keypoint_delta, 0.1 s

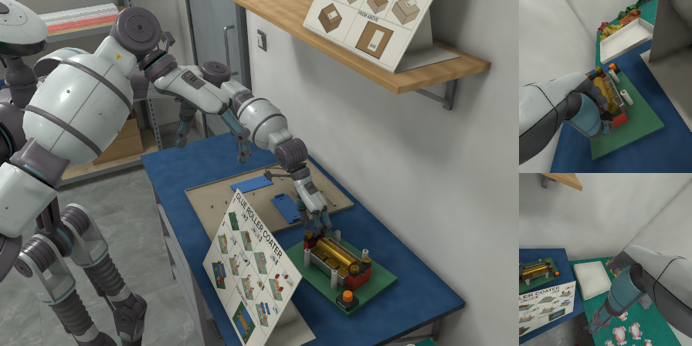R -124 473 811, 0 100 0, 93 0 -38, 119, tips 21 -14 152, 30 130 154, 6 130 155. L 109 1010 1172, 1 100 -1, -61 2 79, 28, tips 21 -36 153, 30 -83 155, 6 -85 155. Base. Camera 1118, -3 56 83, 100 6 0

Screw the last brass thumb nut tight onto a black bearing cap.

R498499499501501499501501499 L465500478503500498498501505t500500500i500502499m500505498 B500500500
